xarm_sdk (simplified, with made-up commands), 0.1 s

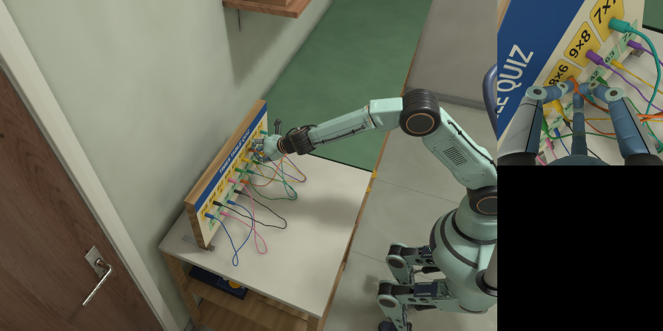R 720 69 184, 76 -16 -63, -65 -13 -74, 8, tips 0 -19 147, 8 1 144, -9 2 144. Base. Camera 259 963 1198, 33 -59 -73, -90 -43 -6
arm.set_servo_cartesian([720.3, 68.6, 183.8, -130.4, -11.9, -92.2])
arm.set_gripper_position(49)
arm.move_thumb(0.0, -19.3, 147.0)
arm.move_index(8.3, 1.1, 143.7)
arm.move_middle(-8.5, 1.5, 144.0)
base.move(0.0, 0.0, 0.0)

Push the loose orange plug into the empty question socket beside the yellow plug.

arm.set_servo_cartesian([721.4, 68.6, 184.3, -130.3, -11.9, -92.2])
arm.set_gripper_position(30)
arm.move_thumb(0.0, -19.4, 146.9)
arm.move_index(-6.5, -2.4, 135.1)
arm.move_middle(4.6, -2.2, 136.8)
base.move(0.2, 0.0, 0.0)
